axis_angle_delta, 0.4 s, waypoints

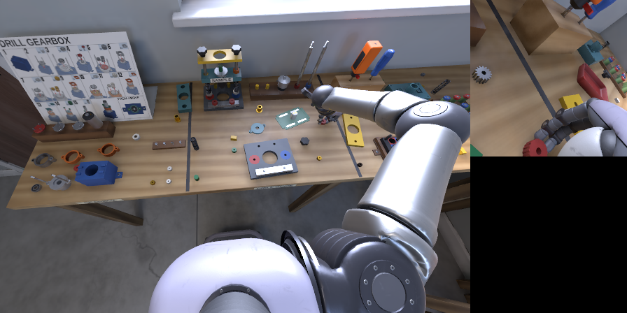R 545 -414 14, 0 0 -100, 25 -97 0, 18, tips 13 23 105, 20 54 105, 5 52 105, -8 33 55. Base. Head -6 63. Camera 114 -9 614, 45 -4 -89, -10 -99 0

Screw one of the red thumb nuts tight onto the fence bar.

position: 0.0 0.0 1.4; gripper: 0.2; thumb: 0.0 0.8 -0.2; index: 0.0 -0.3 -0.1; middle: 0.0 -0.4 -0.1; ring: 0.0 0.0 -0.3
base: 0.0 0.0 0.0
head: 0.1 -0.2
